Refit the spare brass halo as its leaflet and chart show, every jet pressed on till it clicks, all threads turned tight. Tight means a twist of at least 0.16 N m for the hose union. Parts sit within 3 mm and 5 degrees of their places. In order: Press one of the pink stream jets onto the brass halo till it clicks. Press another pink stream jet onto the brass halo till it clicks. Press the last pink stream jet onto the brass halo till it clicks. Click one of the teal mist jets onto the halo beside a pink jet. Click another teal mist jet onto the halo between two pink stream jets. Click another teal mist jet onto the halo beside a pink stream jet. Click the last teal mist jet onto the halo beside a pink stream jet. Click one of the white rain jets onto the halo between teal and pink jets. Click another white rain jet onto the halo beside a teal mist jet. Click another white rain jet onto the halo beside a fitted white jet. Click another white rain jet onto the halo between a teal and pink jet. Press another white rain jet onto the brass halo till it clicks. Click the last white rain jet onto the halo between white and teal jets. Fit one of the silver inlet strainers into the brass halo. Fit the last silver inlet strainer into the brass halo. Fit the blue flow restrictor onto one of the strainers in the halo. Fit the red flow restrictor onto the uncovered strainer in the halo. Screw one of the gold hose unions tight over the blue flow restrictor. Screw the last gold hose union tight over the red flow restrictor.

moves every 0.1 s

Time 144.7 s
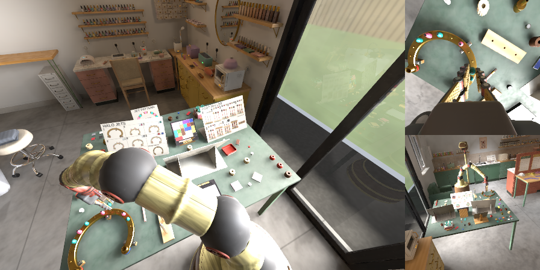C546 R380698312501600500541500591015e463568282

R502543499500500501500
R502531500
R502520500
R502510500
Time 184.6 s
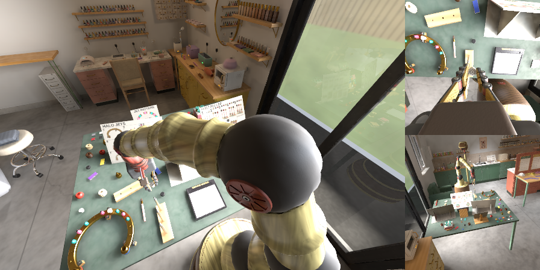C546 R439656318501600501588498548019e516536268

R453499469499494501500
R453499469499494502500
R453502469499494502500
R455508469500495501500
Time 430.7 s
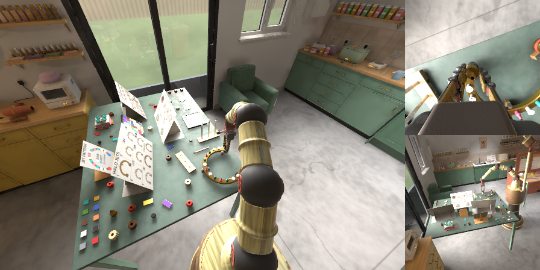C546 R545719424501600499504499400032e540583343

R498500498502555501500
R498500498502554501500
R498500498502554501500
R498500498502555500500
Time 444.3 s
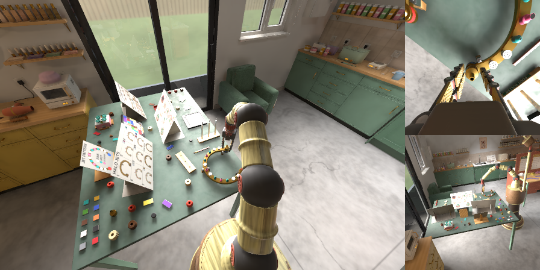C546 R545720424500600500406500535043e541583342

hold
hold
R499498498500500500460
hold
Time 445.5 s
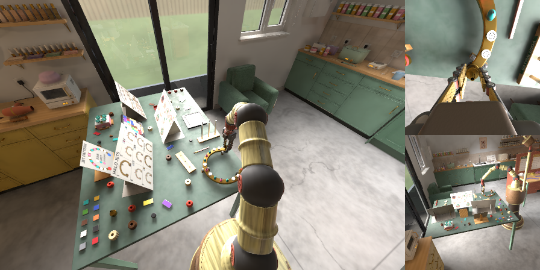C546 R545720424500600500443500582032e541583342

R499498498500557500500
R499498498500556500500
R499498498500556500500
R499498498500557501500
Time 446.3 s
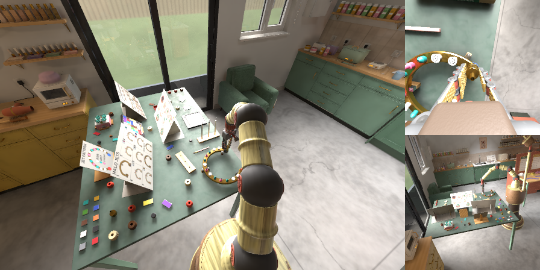C546 R544720424500600500590500543032e540583342

R498498497501556501500
R498498497501557501500
R498498497500557501500
R498498498500556501500
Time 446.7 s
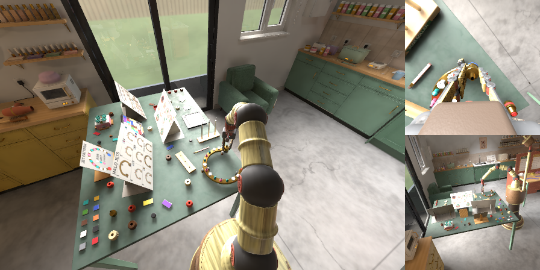C546 R545720424500600500593500464032e540583342

R498498498500556501500
R498498498500557501500
R498498498500557501500
R498498498501557501500
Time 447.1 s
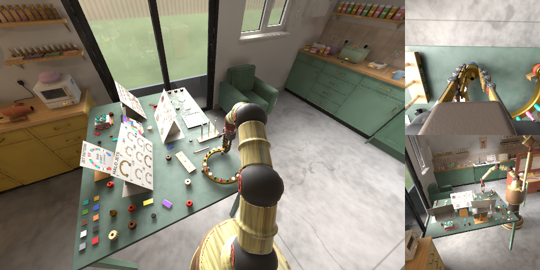C546 R545720424501600499538499407032e540583343

R498497498501556501500
R498497498501556501500
R498497498501557501500
R498497498501557501500
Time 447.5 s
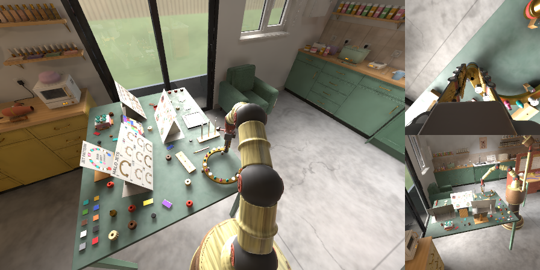C546 R545720424501600499459499409032e540583343

R498497498502556501500
R498497498502556501500
R498497499501557500500
R498497499501545500500
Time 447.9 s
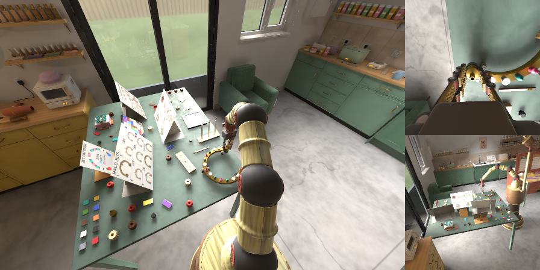C546 R545720424500600499406500466032e540583343

R498497499501523500500
hold
hold
R498497499501500500511
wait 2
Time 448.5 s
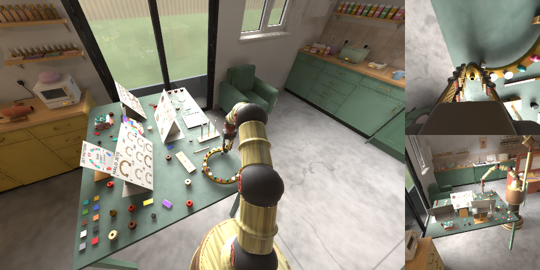C546 R544720424500600500403500477032e540583343

hold
hold
hold
R500499498500497500500
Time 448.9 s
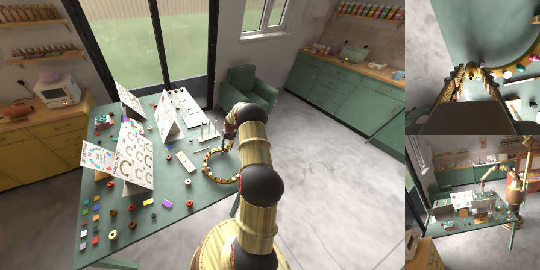C546 R544720424500600500403500477043e541583343

R501499498500478500500
R500498499500458499500
R500497499500447499500
R499498499500445500500
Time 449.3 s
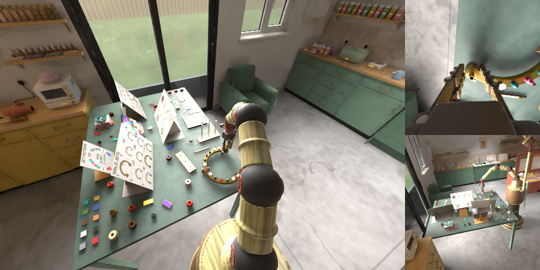C546 R544720424500600500426500433043e540583343

R500498498500445500500
R500498498500445500500
R500498499500445500500
R499498499500445500500
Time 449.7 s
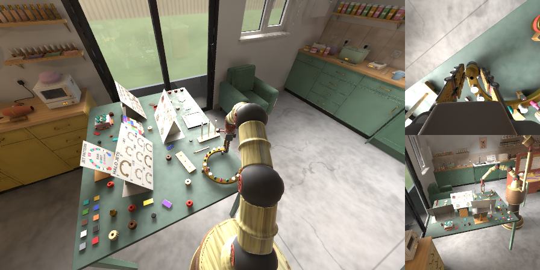C546 R545720424500600500497500400043e541583343

R499498499500445499500
R499498499500445499500
R500498498500445500500
R500498498500445500500
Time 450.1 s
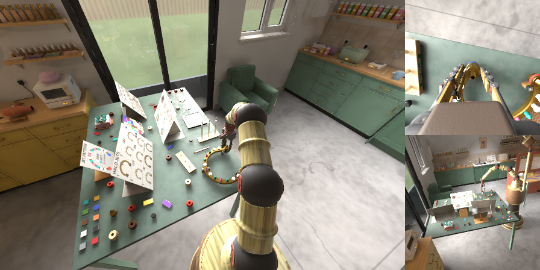C546 R544720424500600500562500422043e541583343

R500498499500446500500
R499498499500446500500
R500498499500445500500
R500498498501445499500
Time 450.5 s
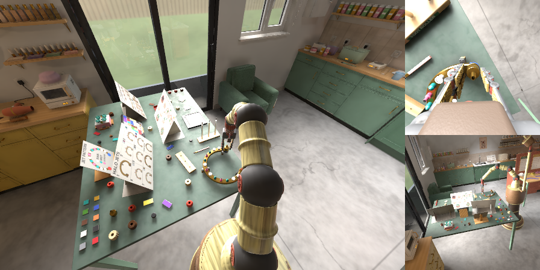C546 R545720424500600500600500499043e541583343

R500498498501445499500
R499498499500449500500
R499498499500467500500
R500498499500487500500
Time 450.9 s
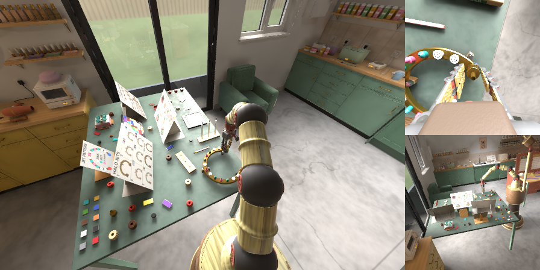C546 R545720424500600500578500562043e541583343

hold
R499498499500500500460
R499498499500501500460
R499498499500501500460
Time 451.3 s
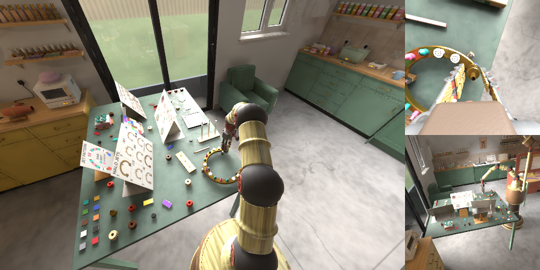C546 R544720424500600500577500564042e541583343

R500498498
R500498498500500500462
hold
hold
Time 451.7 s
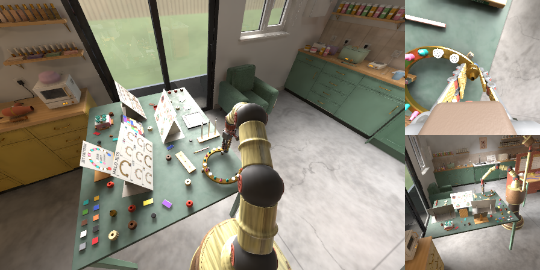C546 R545720424500600500577500563032e541583342

hold
hold
hold
R499498497500503500500
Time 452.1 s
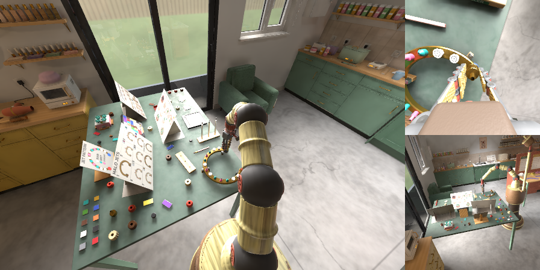C546 R545720424500600500577500563032e541583342

R499498497500520500500
R499498497500539500500
R499498497500548500500
R498498497500550500500
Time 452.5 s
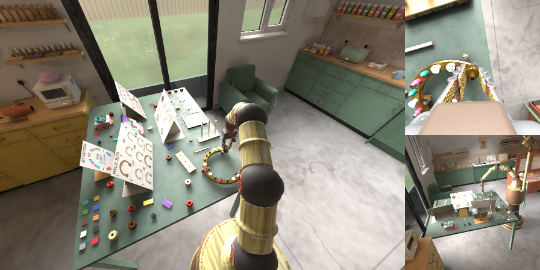C546 R545720424500600500599500514032e541583342

R498498497500551500500
R498498497500551501500
R498498497500551501500
R498498497500551501500
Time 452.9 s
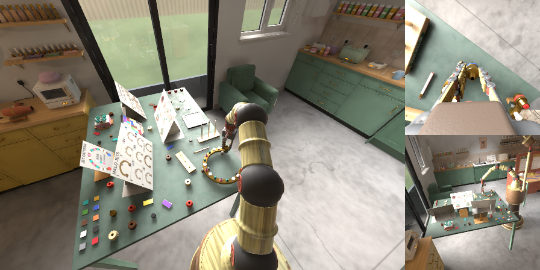C546 R545720424500600500588500452032e540583342

R498498497500551501500
R497498497500551501500
R497498497500551501500
R497498498500551501500
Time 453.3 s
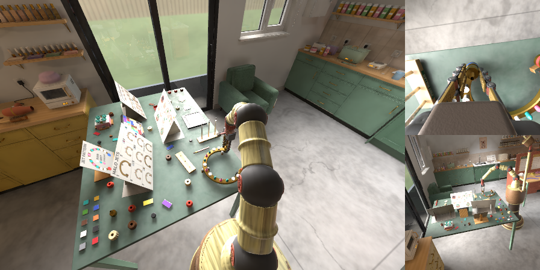C546 R544720424500600500526500403032e540583342

R498498498500551501500
R498498498500548501500
R500498498501533500500
R500498498501515500500
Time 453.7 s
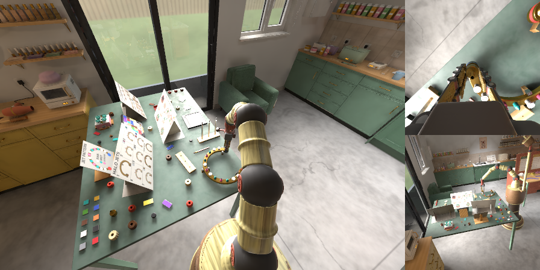C546 R544720424500600499474499404032e540583343

hold
hold
R500498498501501500515
hold
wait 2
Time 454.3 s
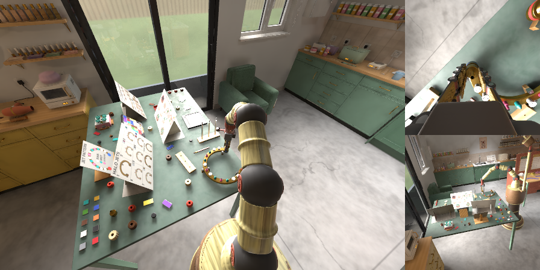C546 R545720424500600499472499404032e541583343

hold
hold
hold
hold
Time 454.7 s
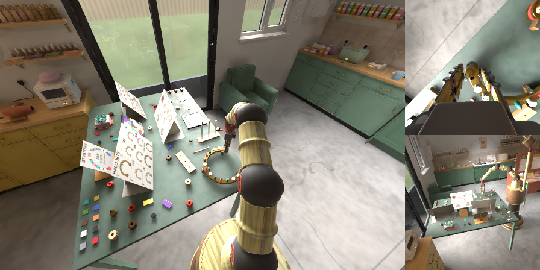C546 R545720424500600500471500404047e541583343

R499497499
R499486498
R500473498
R500464499
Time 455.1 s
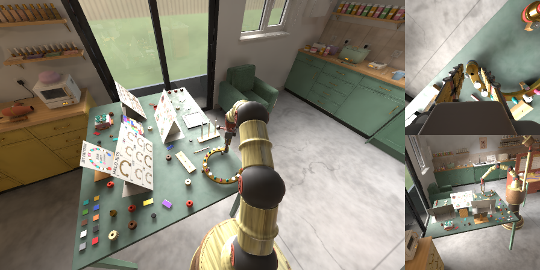C546 R545714424500600500471500404047e540580340

R500460498
R499452499
R499445499500500500497
R499441499
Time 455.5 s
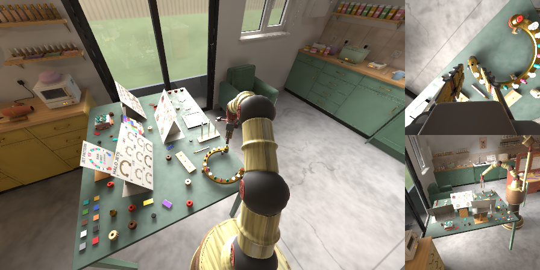C546 R544694424500600501471501404047e540570334

R500440498
R498440497499499500500
R496441497499497500500
R490444494499491500500
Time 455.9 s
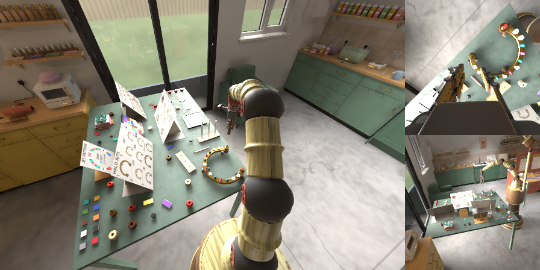C546 R543669423500600501475501403044e539560326

R485449490499486500500
R480463486500483500500
R478478485500481500500
R478491484499480500500
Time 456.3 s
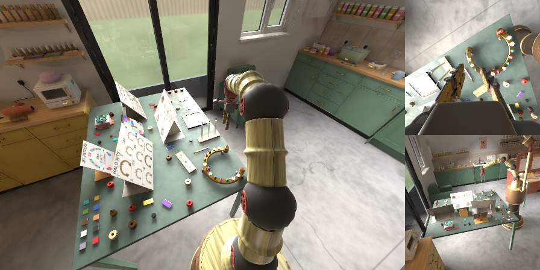C546 R535656419500600501500501400044e536553319

R478497485499480500500
R478499485500480500500
R478498485500481500500
R478497485500481500500
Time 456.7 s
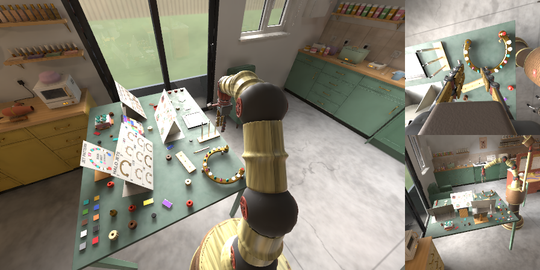C546 R526656413500600500528500404044e533550314

R477498484500480500500
R477499484500480500500
R478499485499480500500
R478498486499480500500
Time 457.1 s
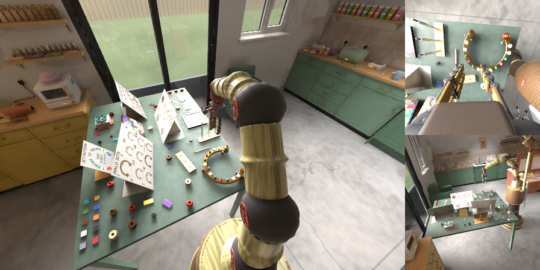C546 R517656407501600500555500417044e529548310

R478498485500480501500
R478498485500481501500
R479498484500481500500
R479498485500480500500
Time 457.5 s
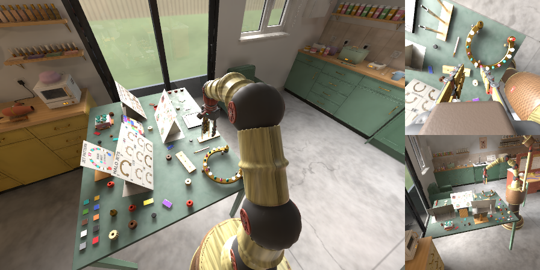C546 R508656401500600500577500436044e527546306

R478498485500480500500
R478499485499480500500
R479499486500481500500
R479499485500481500500
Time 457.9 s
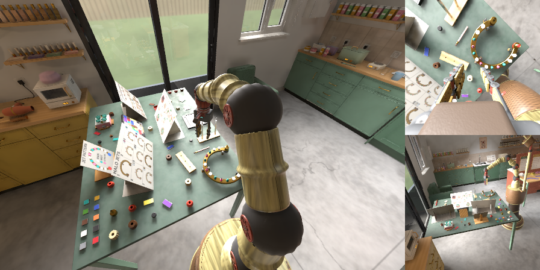C546 R500656396501600500590500457044e524544302

R479499485500480501500
R479498485500480501500
R479498486500480500500
R479498485500480500500
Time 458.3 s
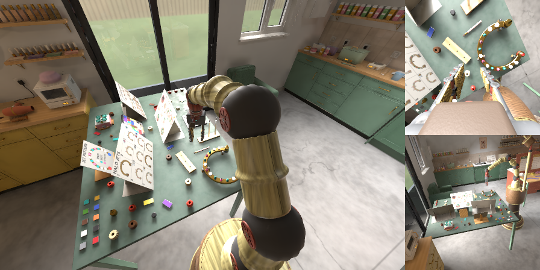C546 R489656390500600501599500489044e521543299

R479499485499480500500
R479498485499481500500
R479498486500481500500
R479498486500480501500
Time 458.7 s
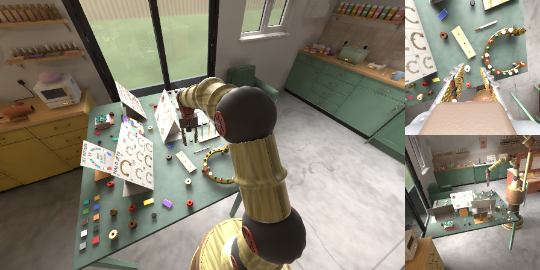C546 R480656384501600500598499518044e519543296

R480498485500480501500
R480499485500480500500
R480499486500480500500
R479499486499480500500
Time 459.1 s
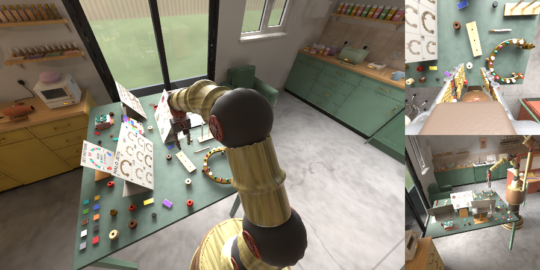C546 R472656379501600501590499543044e516542294

R479498486499481501500
R480498486500481501500
R481498485500480501500
R480499485500480500500
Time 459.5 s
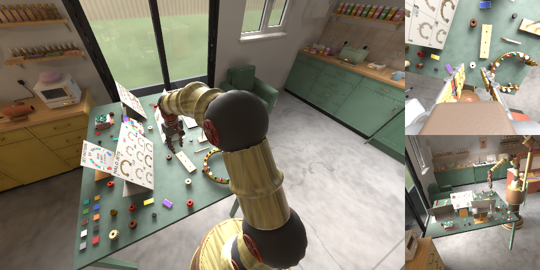C546 R462656372500600500572500570044e513542292

R479499486500480500500
R479498486500480500500
R480498486500481501500
R480498485500481501500
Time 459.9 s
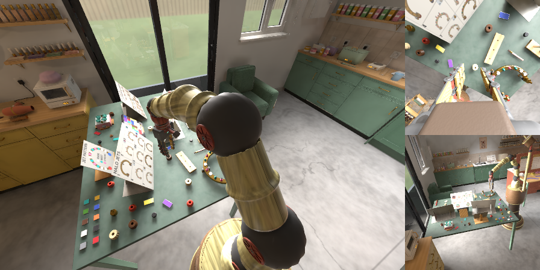C546 R454656368500600500552499585044e511542290

R480498485500480500500
R480498486500480500500
R480499486499480500500
R480499486499480500500
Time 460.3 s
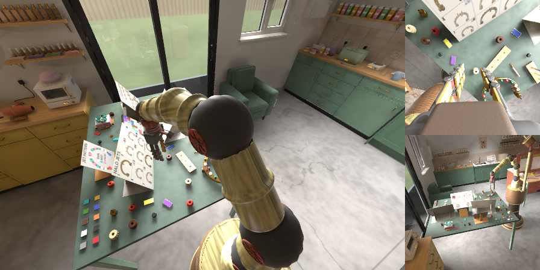C546 R443656361501600500522500598044e507543289

R480498486500481501500
R479498486500481501500
R480498485500480501500
R480498485500480500500
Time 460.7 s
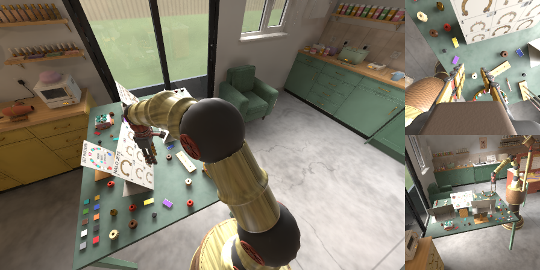C546 R434656355500600500493500600044e504543288

R480498486500480500500
R479498486500480500500
R479498486500480501500
R480498486500481501500
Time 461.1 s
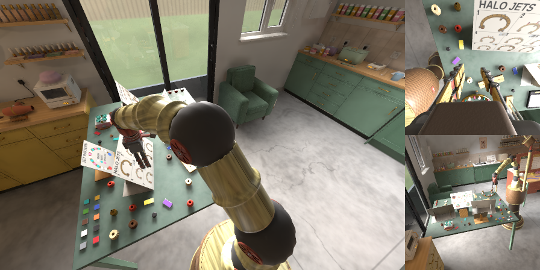C546 R425656350500600500464500593044e500544287

R481499485500481501500
R480499485500480500500
R480498486500480500500
R479498486500480500500
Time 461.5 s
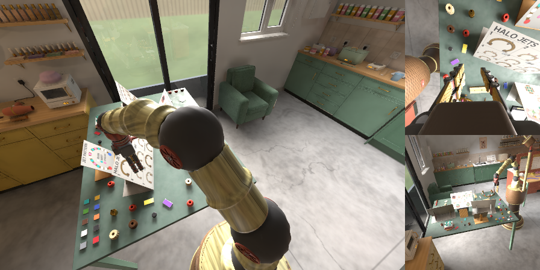C546 R416656344501600501439500579044e495546286

R480499486499480500500
R480498485499480501500
R480497486500481501500
R480498485500481501500
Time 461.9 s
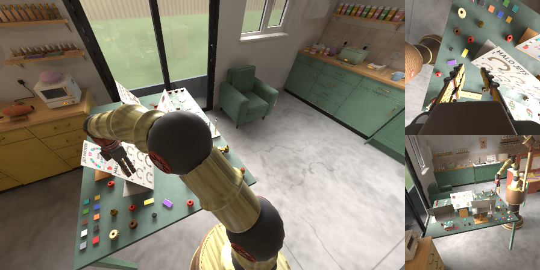C546 R407656338500600500419500558044e490547285

R480498486500480500500
R480498486500480500500
R480499486500480501500
R480499485500480501500
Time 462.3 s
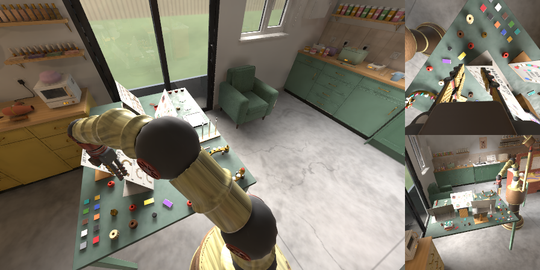C546 R399656333500600500407500536044e485549284

R480498485500481501500
R479497485500481500500
R481498487500482500500
R489499492500488500500
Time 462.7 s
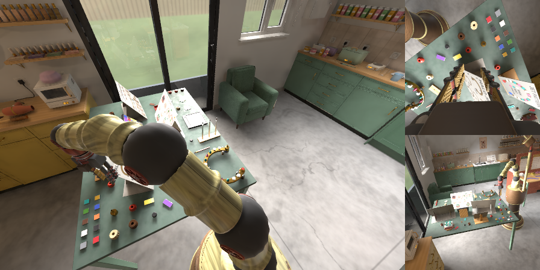C546 R390656327501600500400501508044e480552283

hold
hold
R503497499
hold
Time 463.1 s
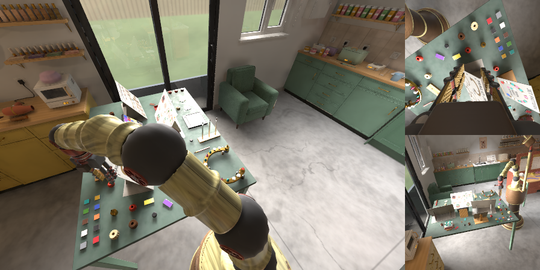C546 R389656327500600500400500504044e479552283

hold
R501499500
R503499500
hold
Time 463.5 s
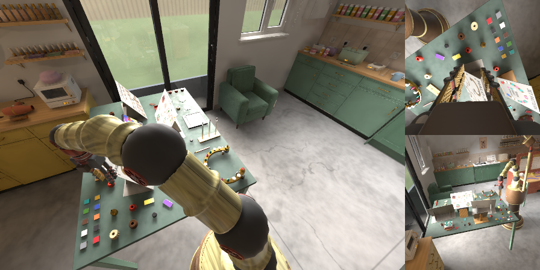C546 R389656327501600500400501505044e479552283

hold
hold
hold
R492498494500492500500
R483498488500484500500
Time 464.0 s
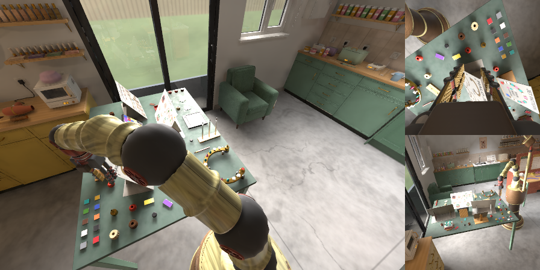C546 R389656327500600500400500504044e478553283

R479499485500480500500
R479499485500480501500
R480502485500480501500
R481508485500480501500
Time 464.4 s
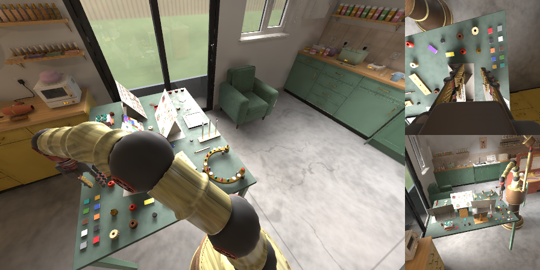C546 R378656320500600500404500472044e473556282

R482523486500481500500
R482537488500483500500
R487549491500487500500
R493553495500492501500
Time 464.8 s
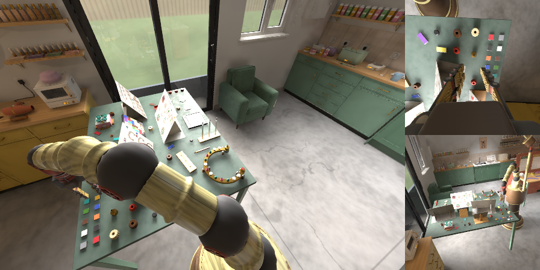C546 R371668316501600500413501451044e464565282

R499555497
R502556498500499501500
R502556499
R502556499
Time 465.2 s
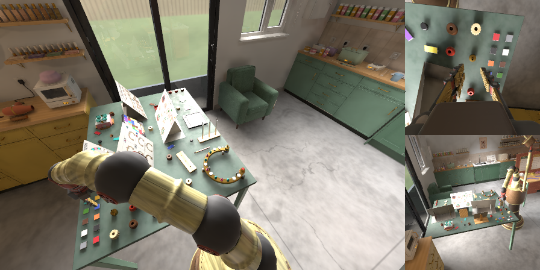C546 R370696315501600500416501446044e457574284

R502550500
R502542500
R502529500
R502519499
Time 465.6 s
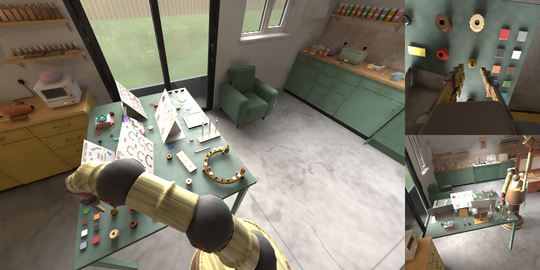C546 R370714315501600500416501446044e452584286

R501509499
R502505499
hold
R501500500
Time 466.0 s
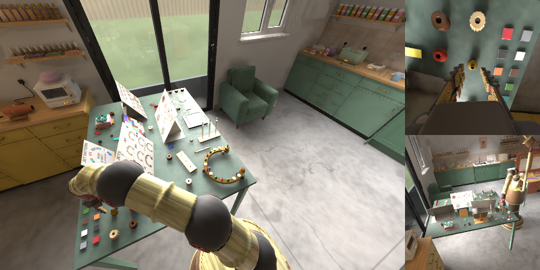C546 R370718315500600500416500446044e451586286

R501498500
hold
hold
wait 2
R502497500
